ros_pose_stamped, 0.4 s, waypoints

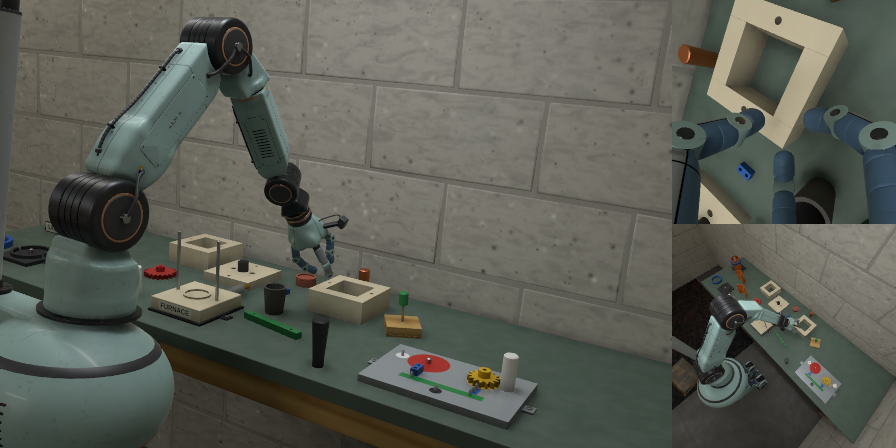R 578 -74 127, 54 -14 -83, -83 10 -55, 36, tips 0 -26 147, 23 13 146, -22 13 147. Base. Camera -798 -892 606, 84 49 -23, 51 -86 7
pose: {position: {x: 0.5779, y: -0.0744, z: 0.1273}, orientation: {x: -0.627, y: 0.723, z: -0.241, w: 0.165}}
gripper: {position: 0.0356}
thumb: {thumb_x: 0.0000, thumb_y: -0.0256, thumb_z: 0.1467}
index: {index_x: 0.0226, index_y: 0.0127, index_z: 0.1465}
middle: {middle_x: -0.0224, middle_y: 0.0130, middle_z: 0.1467}
base: {forward: 0.0000, left: 0.0000, turn_left: 0.000}

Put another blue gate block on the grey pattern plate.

pose: {position: {x: 0.6093, y: 0.0837, z: 0.0869}, orientation: {x: -0.617, y: 0.707, z: -0.261, w: 0.226}}
gripper: {position: 0.0360}
thumb: {thumb_x: 0.0000, thumb_y: -0.0260, thumb_z: 0.1467}
index: {index_x: 0.0226, index_y: 0.0126, index_z: 0.1472}
middle: {middle_x: -0.0228, middle_y: 0.0135, middle_z: 0.1476}
